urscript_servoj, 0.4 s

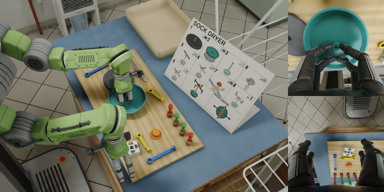R joints 34 -42 76 84 106 164 -18, 327 -365 147, 0 0 -100, 0 100 0, 126, tips 18 -74 147, 18 74 147, -18 74 147, -18 -74 147. L joints -36 11 39 53 133 131 -108, 477 -94 76, 0 0 -100, -12 -99 0, 16, tips 18 15 146, 18 -17 146, -18 -7 142, -18 7 143. Torso joints 787. Base. Camera 190 -810 1108, 29 53 -80, 88 -47 0
servoj([0.5930, -0.7315, 1.3200, 1.4700, 1.8512, 2.8555, -0.3124]) # right
rq_move(0) # right
set_thumb([0.018, -0.074, 0.147]) # right
set_index([0.018, 0.074, 0.147]) # right
set_middle([-0.018, 0.074, 0.147]) # right
set_ring([-0.018, -0.074, 0.147]) # right
servoj([-0.6321, 0.2001, 0.6872, 0.9240, 2.3153, 2.2787, -1.8820]) # left
rq_move(223) # left
set_thumb([0.018, 0.015, 0.146]) # left
set_index([0.018, -0.017, 0.146]) # left
set_middle([-0.018, -0.007, 0.142]) # left
set_ring([-0.018, 0.007, 0.143]) # left
set_torso([0.787])
set_base([0.000, 0.000, 0.0000])

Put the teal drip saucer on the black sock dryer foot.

servoj([0.5943, -0.7365, 1.3213, 1.4746, 1.8516, 2.8555, -0.3136]) # right
servoj([-0.5642, 0.4214, 0.5473, 0.8155, 2.3441, 2.2369, -1.5811]) # left
rq_move(253) # left
set_thumb([0.018, 0.008, 0.143]) # left
set_index([0.018, -0.006, 0.142]) # left
set_middle([-0.018, -0.005, 0.141]) # left
set_ring([-0.018, 0.005, 0.142]) # left
set_base([0.000, 0.000, -0.0001])
